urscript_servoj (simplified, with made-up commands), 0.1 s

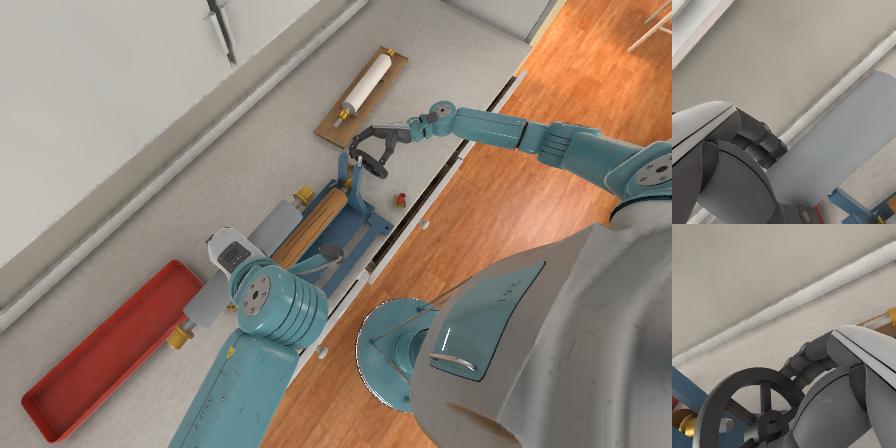R joints 22 45 -32 73 131 -41 -8, 502 -233 91, -1 96 -27, 99 -3 -13, 63, tips 13 7 125, 21 85 125, 3 85 125. L joints 96 48 -85 125 52 -84 77, 478 164 303, 14 0 -99, -99 1 -14, 41, tips 16 -18 124, 21 -74 125, 4 -74 125. Torso joints 427. Base. Camera 289 176 801, 21 -29 -93, -79 -61 1
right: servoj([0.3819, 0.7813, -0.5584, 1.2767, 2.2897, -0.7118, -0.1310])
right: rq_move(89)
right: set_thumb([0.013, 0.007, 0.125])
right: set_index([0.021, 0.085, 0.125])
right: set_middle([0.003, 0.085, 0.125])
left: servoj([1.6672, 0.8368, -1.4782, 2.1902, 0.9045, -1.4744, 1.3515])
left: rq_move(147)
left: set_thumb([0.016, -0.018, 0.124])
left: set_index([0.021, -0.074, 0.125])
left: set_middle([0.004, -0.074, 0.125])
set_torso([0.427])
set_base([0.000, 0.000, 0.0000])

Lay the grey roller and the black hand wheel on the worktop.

right: servoj([0.3984, 0.8666, -0.6245, 1.3591, 2.1941, -0.6349, -0.0700])
right: rq_move(128)
right: set_thumb([0.017, 0.040, 0.119])
right: set_index([0.020, 0.063, 0.123])
right: set_middle([0.004, 0.071, 0.123])
left: servoj([1.6636, 1.0254, -1.4658, 2.2282, 0.9414, -1.3849, 1.2309])
left: rq_move(186)
left: set_thumb([0.017, -0.051, 0.114])
left: set_index([0.020, -0.053, 0.119])
left: set_middle([0.005, -0.062, 0.122])
set_base([0.000, 0.000, -0.0002])
